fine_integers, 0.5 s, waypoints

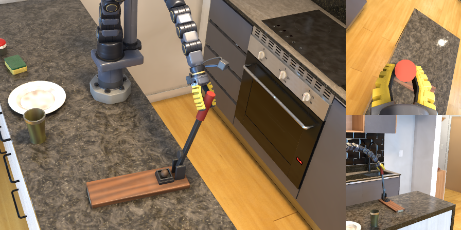R 546 108 320, 64 2 -77, 30 -93 23, 27. Camera 1468 -518 1202, -67 37 -65, 43 90 7
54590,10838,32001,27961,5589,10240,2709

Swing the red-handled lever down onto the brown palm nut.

54236,8370,32400,28651,3177,10691,2395
